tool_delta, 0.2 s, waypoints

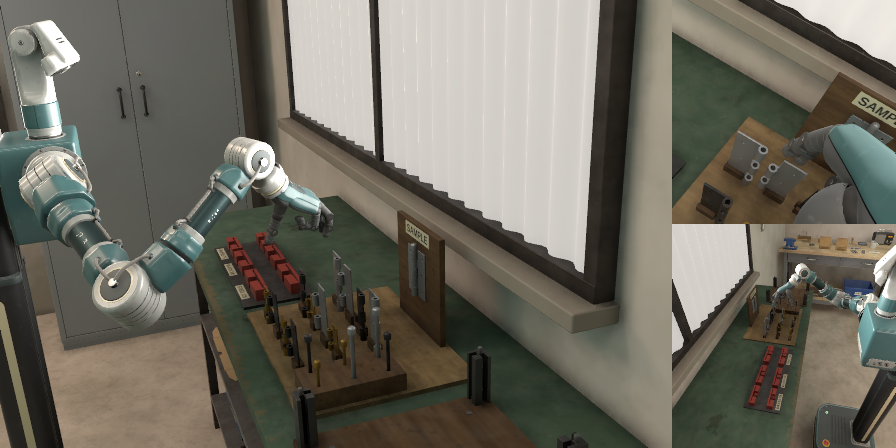R -107 490 1370, -12 97 22, 92 2 40, 96, tips 15 -12 123, 24 105 124, 6 106 125, -10 40 66, -21 39 60. Base. Camera 1490, -2 33 95, 100 6 0

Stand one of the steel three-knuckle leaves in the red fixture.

R524527510500498500500t500500500i500500500m499500500r500500501l500500500 B500500500
